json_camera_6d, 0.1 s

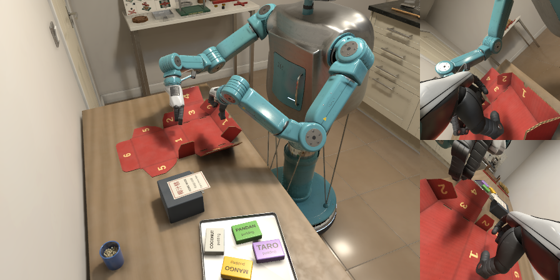R -114 -71 1202, 3 85 53, 13 52 -84, 28, tips 16 17 107, 16 77 108, 6 43 74. L 23 -107 1164, -13 64 76, 41 73 -55, 29, tips 16 -17 107, 16 -77 107, 6 -43 74. Base. Camera 769, -6 -78 -62
{"right": {"position": [-0.114, -0.071, 1.202], "rotation": [0.992, -0.094, 0.089, 0.125, 0.521, -0.844], "gripper": 0.028, "thumb": [0.016, 0.017, 0.107], "index": [0.016, 0.077, 0.108], "middle": [0.006, 0.043, 0.074]}, "left": {"position": [0.023, -0.107, 1.164], "rotation": [0.902, -0.243, 0.356, 0.412, 0.730, -0.546], "gripper": 0.029, "thumb": [0.016, -0.017, 0.107], "index": [0.016, -0.077, 0.107], "middle": [0.006, -0.043, 0.074]}, "base": [0.000, 0.000, 0.000]}

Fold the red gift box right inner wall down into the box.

{"right": {"position": [-0.164, -0.084, 1.209], "rotation": [0.998, -0.032, 0.055, 0.064, 0.455, -0.888], "gripper": 0.028, "thumb": [0.016, 0.017, 0.107], "index": [0.016, 0.077, 0.108], "middle": [0.006, 0.044, 0.075]}, "left": {"position": [0.023, -0.106, 1.164], "rotation": [0.902, -0.243, 0.356, 0.412, 0.730, -0.546], "gripper": 0.029, "thumb": [0.015, -0.017, 0.107], "index": [0.016, -0.077, 0.107], "middle": [0.007, -0.044, 0.075]}, "base": [0.000, 0.000, 0.000]}
